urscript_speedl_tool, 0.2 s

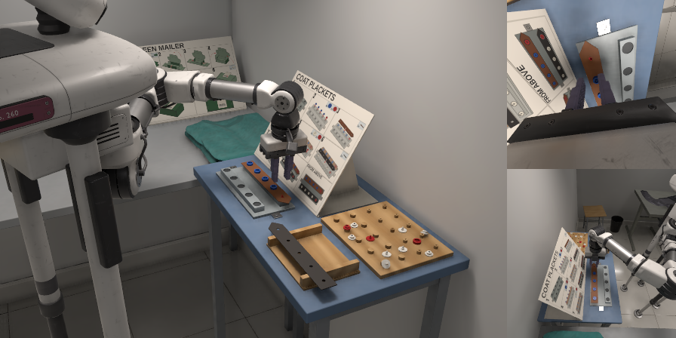R 66 664 1246, -5 99 9, -92 -1 -38, 25. Camera 741, 0 46 89, 100 1 0

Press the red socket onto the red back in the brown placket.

speedl(in_tool([0.208, -0.066, -0.038, 0.02, 0.08, 0.61]), a=5)
rq_move(197)
